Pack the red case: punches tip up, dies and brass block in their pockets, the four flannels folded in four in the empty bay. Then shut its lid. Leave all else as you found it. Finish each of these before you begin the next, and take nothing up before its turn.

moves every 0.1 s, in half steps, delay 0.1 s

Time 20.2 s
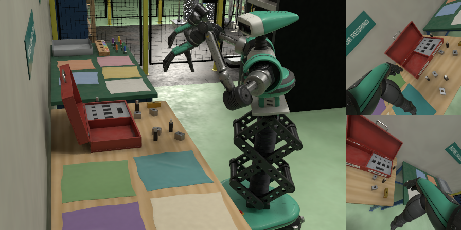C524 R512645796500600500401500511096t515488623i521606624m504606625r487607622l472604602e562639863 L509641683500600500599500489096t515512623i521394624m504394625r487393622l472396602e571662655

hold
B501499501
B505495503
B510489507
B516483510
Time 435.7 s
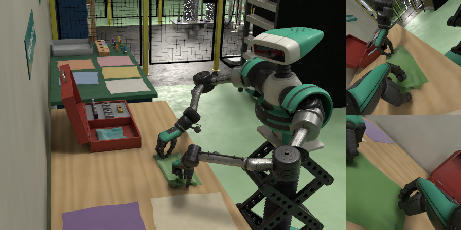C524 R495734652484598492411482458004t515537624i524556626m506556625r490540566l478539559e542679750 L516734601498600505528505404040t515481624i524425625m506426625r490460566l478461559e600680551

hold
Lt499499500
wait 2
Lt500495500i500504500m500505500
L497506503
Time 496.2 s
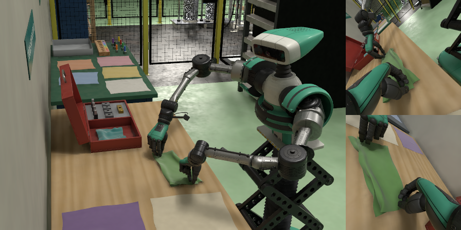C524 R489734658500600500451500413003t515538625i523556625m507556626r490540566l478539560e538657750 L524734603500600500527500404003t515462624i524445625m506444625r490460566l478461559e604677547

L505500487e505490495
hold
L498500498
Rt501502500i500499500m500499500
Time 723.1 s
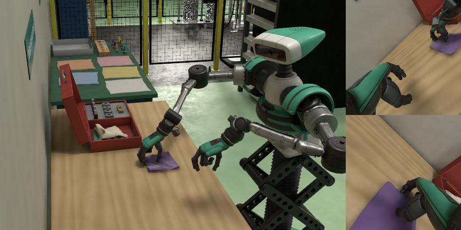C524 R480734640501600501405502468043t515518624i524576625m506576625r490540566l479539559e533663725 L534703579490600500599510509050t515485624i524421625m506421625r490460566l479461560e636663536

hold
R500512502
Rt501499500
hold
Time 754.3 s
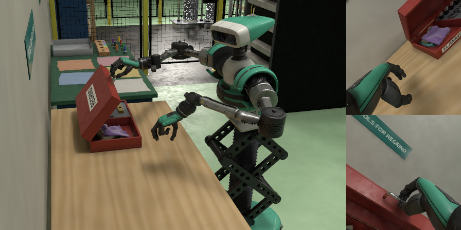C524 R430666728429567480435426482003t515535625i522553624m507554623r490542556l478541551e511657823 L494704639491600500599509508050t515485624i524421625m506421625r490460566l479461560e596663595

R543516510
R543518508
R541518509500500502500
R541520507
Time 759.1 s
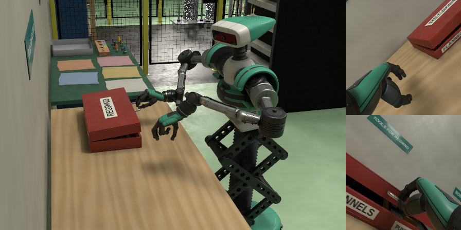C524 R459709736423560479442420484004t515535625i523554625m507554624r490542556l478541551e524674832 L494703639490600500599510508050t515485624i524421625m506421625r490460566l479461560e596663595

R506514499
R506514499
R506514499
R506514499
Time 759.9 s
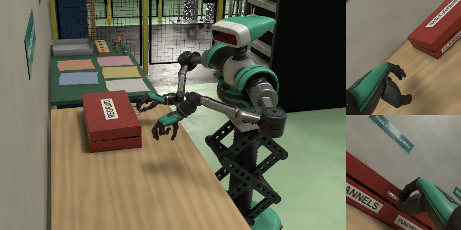C524 R460714737423560479442420484004t515535625i523554625m507554624r490542556l478541551e524676831 L494703639490600500599510508050t515485624i524421625m506421625r490460566l479461560e596663595

R504514499
R504514499
R504512499
R504512499
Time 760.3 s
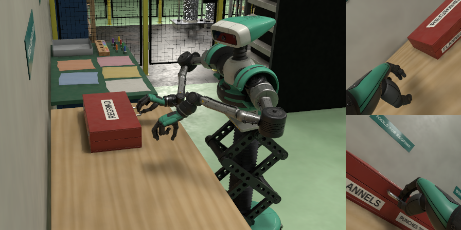C524 R460716737423560479442420484004t515536625i523554625m507554624r490542556l478541551e523677831 L494703639490600500599510508050t515485624i524421625m506421625r490460566l479461560e596663595

R502496500
R502494500500500498500
hold
hold
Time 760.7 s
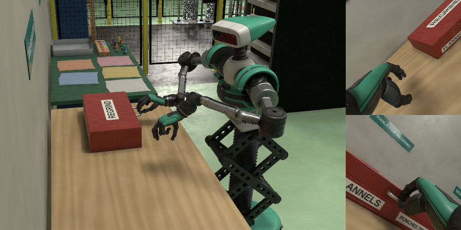C524 R461716737423560479442420484001t515537624i522553624m507553623r490542556l478541551e524676831 L494703639490600500599510508050t515485624i524421625m506421625r490460566l479461560e596663595

Rt503516493i500496498m499497498
Rt502510496i500499499m499500500r500500501l500500501
R496502501t502504499i501501501m500502502r500500502l501499502
R507492504t501500500i500502501m500503502r500499503l501499503
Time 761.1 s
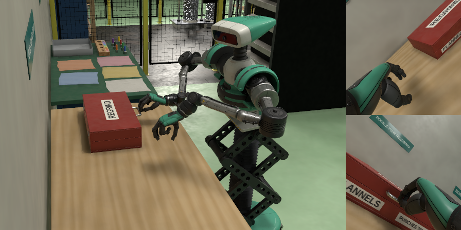C524 R462715737423560479442420484000t514543622i522550623m506550622r490542556l478541551e524676831 L495703639490600500599510508050t515485624i524421625m506421625r490460566l479461560e596663595

R519486506t501501500r500499504l501499503
R525486508t501503499i500499500m500500501l500499503
R523488507t500496502i501502501m501501502r500499507l500499506
Rt500500502i501498501m501498501l500499505
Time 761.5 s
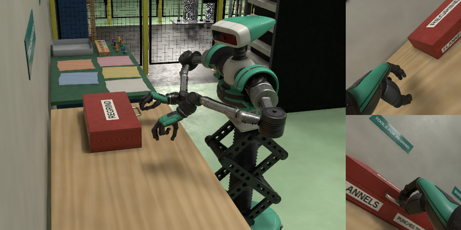C524 R464713737423560479442420484000t515542623i523553624m506553624r490541560l479540554e526675833 L494703638490600500599510508050t515485624i524421625m506421625r490460566l479461560e596663595

R504498501m500497501
Rt500503500i500498500m500499500
R498496508t500499500i500503500m500503500
R499486524500500498500t500484502i502516502m501518502
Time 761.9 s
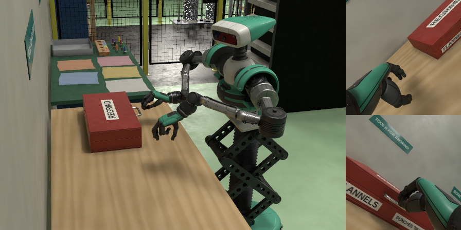C524 R466712738423560479442420484000t515541625i524552625m506552626r490540566l479539560e526675833 L494703639490600500599510508050t515485624i524421625m506421625r490460566l479461560e596663595

R497474549t500466501i502533502m500533501
R494464570501500496500t500461500i500537500m500534500
R492460580501500494500t500472498i499527498m499525498
R491464574i498513498m500513498
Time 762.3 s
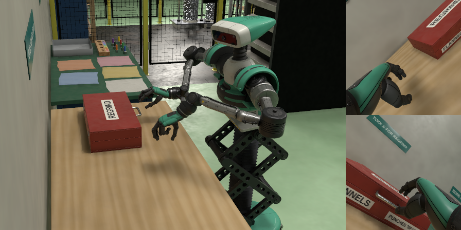C524 R465708747424562480440421484053t515513626i526581628m507581627r490540566l479539560e534667840 L494703639490600500599510508050t515485624i524421625m506421625r490460566l479461560e596663595

R494474554500498498500m500506499
R496488528
R498496508
hold
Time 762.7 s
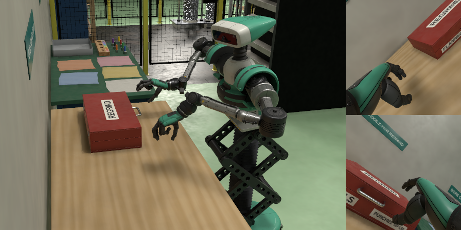C524 R464702758425563479439423483080t515499624i524594626m507594625r490540566l479539560e546658845 L495703639490600500599510508050t515485624i524421625m506421625r490460566l479461560e596663595

hold
hold
hold
hold
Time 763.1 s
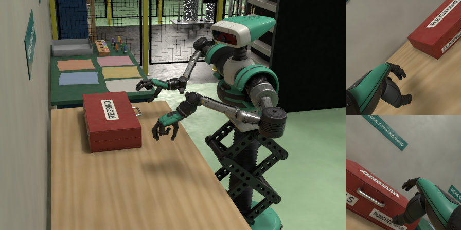C524 R464702758425563479439423483080t515499624i524594626m507594625r490540566l479539560e546658845 L494703639490600500599510508050t515485624i524421625m506421625r490460566l479461560e596663595

hold
hold
hold
hold
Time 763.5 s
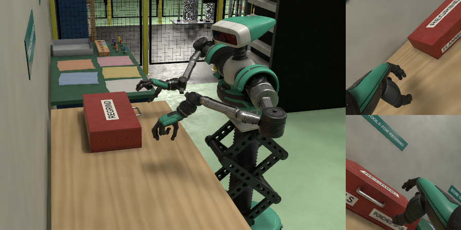C524 R464702758425563479439423483080t515499624i524594626m507594625r490540566l479539560e546658845 L494703639490600500599510508050t515485624i524421625m506421625r490460566l479461560e596663595

done
